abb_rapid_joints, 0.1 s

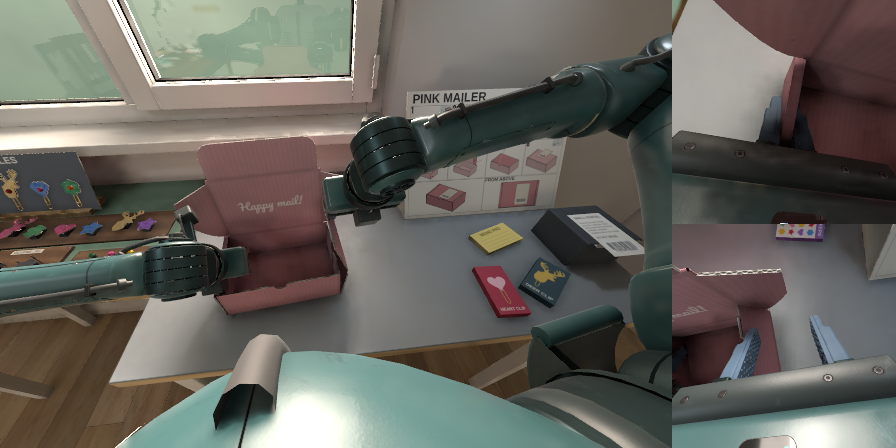R joints 111 42 -103 134 67 -84 97, 419 -133 139, 56 -4 -83, -5 -100 1, 60. L joints 81 41 -99 129 37 -83 91, 442 116 27, 61 -3 -79, -5 -100 0, 9. Torso joints 281. Base. Head -15 45. Camera 107 -21 431, 68 -18 -71, -26 -97 0
T_ROB_R: MoveAbsJ [111.0,41.8,-103.3,134.1,67.5,-83.5,97.2], vmax, fine, tool0;
T_ROB_R: g_MoveTo 59.7;
T_ROB_L: MoveAbsJ [80.7,41.2,-98.7,129.1,37.2,-82.5,91.4], vmax, fine, tool0;
T_ROB_L: g_MoveTo 9.1;
Set_torso [280.6];
Set_base [0.0,0.0,0.0];
Set_head [-14.9,44.9];

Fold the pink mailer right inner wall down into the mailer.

T_ROB_R: MoveAbsJ [109.9,36.9,-103.4,132.1,66.8,-83.7,100.3], vmax, fine, tool0;
T_ROB_L: MoveAbsJ [80.2,41.1,-99.3,129.1,35.4,-82.6,92.1], vmax, fine, tool0;
T_ROB_L: g_MoveTo 6.4;
Set_base [0.1,0.0,0.0];
